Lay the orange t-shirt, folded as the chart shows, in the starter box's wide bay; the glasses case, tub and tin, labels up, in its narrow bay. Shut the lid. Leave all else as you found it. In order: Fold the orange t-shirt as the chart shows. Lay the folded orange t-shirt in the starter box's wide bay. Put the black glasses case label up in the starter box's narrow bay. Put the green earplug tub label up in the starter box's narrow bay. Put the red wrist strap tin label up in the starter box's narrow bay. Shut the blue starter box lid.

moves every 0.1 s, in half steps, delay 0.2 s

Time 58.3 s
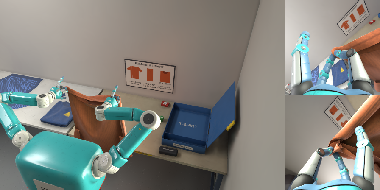C535 R456720554531519593405500531000t500495624i575500622m500508623r425500622e509703482 L363720585531518593595500469000t500514620i576500622m500505621r424500622e274711540

R500516500 L503514497499502503500e513574553
R498514501498500501500 L500514500e517586553
R499514498496500501500 L498514501498500501500e519576544
R500514500496500501500 L499512503496498499500e516552530
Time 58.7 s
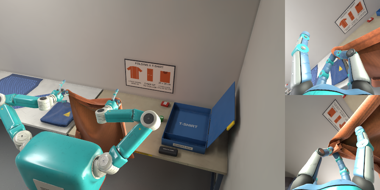C535 R456725554531520593405500531000t500495624i575500622m500508623r425500622e509704483 L363725584531520593595500468000t500514620i576500622m500505621r424500622e276720547

R504510507496500501500 L502508508e509528516
R507508515496500501500 L507506515498500501500
R508506525 L508506525496500501500
R511504532498500501500 L511504532
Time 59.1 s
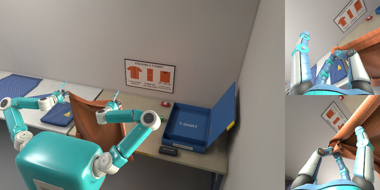C535 R456728555530523592405500531000t500495624i575500622m500508623r425500622e509705484 L363728586530523593595500469000t500514620i576500622m500505621r424500622e279732553

R512502538496500501500e501506504 L513502540498500501500
R514502542496500501500e500504506 L516502543496500501500
R515502546 L517502545496500501500
R517502547498500501500 L517502547
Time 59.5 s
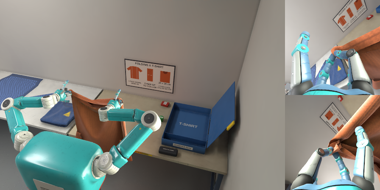C535 R459730563530526592405500531000t500495624i575500622m500508623r425500622e510708486 L366730595530526592595500469000t500514620i576500622m500505621r424500622e281735556

R518502549496500501500 L516502549498500501500
R516502549496500501500 L516502549496500501500
R516504549496500501500 L515502548
R515504546 L517504545498502501500
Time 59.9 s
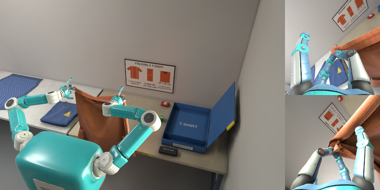C535 R463731573530528591405500531000t500495624i575500622m500508623r425500622e510710488 L369731604530528591595500469000t500514620i576500622m500505621r424500622e284737558

R514504542498500501500 L514506542496500501500
R512506538496500501500 L512506538496500501500
R513508534 L511506534
R512510532498500501500e493506511 L511508532498500501500
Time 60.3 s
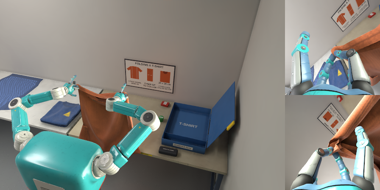C535 R466733585530531590405500532000t500495624i575500622m500508623r425500622e508713493 L373733616530531590595500469000t500514620i576500622m500505621r424500622e290739561

R511512532496500501500 L512512530496500501500
R508512531 L512512530
R510514530498500501500 L511514532498500501500
R512516530496498501500 L511516532496500501500
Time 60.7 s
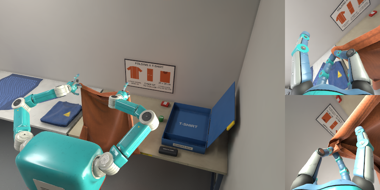C535 R469736593530534589405500532000t500495624i575500622m500508623r425500622e506715496 L376737624530534589595500469000t500514620i576500622m500505621r424500622e293741563

R512518530 L510518530496500501500
R510520530498500501500 L509518529498500501500
R508520531496500501500 L509520529498500501500
R510520530 L510520530496500501500
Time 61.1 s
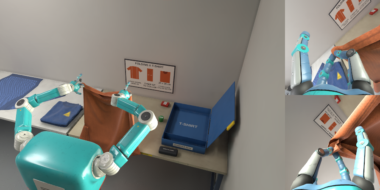C535 R471740599529536589405500531000t500495624i575500622m500508623r425500622e506718499 L378740631529536589595500469000t500514620i576500622m500505621r424500622e296743564

R509522529498500501500 L511522528
R511524528496500501500 L511522528498500501500
R509524529496500501500 L509524529496500501500
R509526529 L509524529
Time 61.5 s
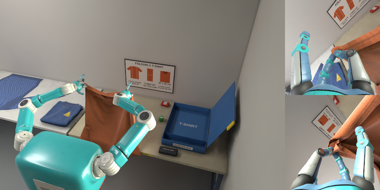C535 R474746607529538588405500531000t500495624i575500622m500508623r425500622e503722503 L380746638529538588595500469000t500514620i576500622m500505621r424500622e300745566

R509528527498500501500e487514517 L509528527498500501500
R511528526496500501500 L509528527496500501500
R509528527496500501500 L509528527
R509530527 L509530527498500501500
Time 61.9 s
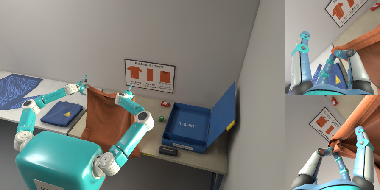C535 R476754614529541586405500531000t500495624i575500622m500508623r425500622e500726507 L383754645528541587595500469000t500514620i576500622m500505621r424500622e306749567

R508530525498500501500 L511532526496500501500
R509528522496500501500 L507528523
R506526519 L506524519498500501500
R504518513498500501500 L504518513
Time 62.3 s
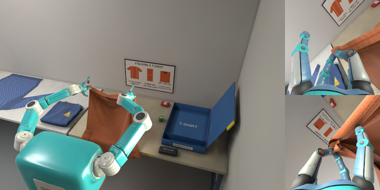C535 R478760620528543586405500531000t500495624i575500622m500508623r425500622e498730510 L385760651528544585595500469000t500514620i576500622m500505621r424500622e309751568

R503512510 L502512508
R501506504 L501504504500500500500
hold
R499496498 L499496498
